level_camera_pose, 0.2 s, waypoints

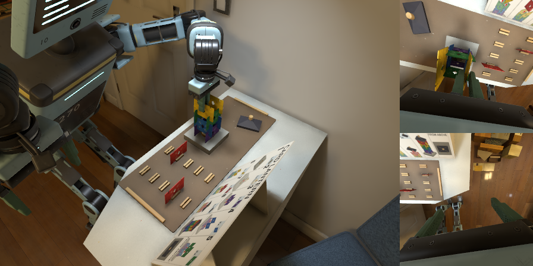R -273 415 264, 0 100 0, -43 0 -90, 110. L 27 568 678, 0 100 0, -62 0 -78, 12. Base. Camera 757, 2 72 69, 100 -3 0
R432604316500600500457500410110 L507642420500600500438500422012 B500500500

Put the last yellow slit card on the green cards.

L507642420500600500438500422018
